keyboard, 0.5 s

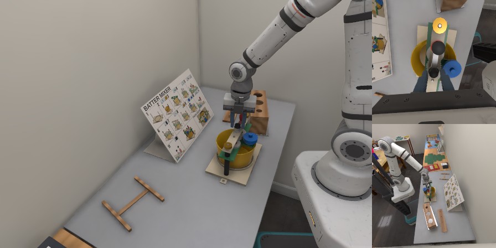R 162 552 719, -1 100 -1, 96 0 -29, 29. Base. Camera 741, -4 60 80, 100 7 0

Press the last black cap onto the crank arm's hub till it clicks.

> a1 r43 w1
